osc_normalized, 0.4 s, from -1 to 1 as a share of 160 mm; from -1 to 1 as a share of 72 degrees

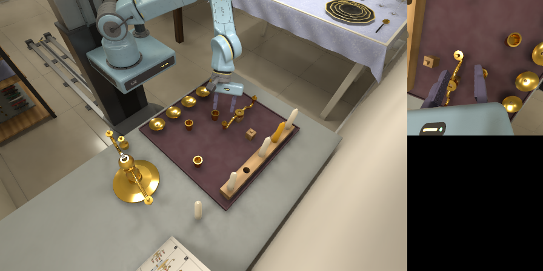R 614 30 113, 24 -39 -89, -85 -53 0, 48. Camera 941 -390 684, -39 42 -82, 72 70 2

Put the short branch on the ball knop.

[0.083, 0.452, -0.080, 0.012, 0.010, -0.016, -0.33]
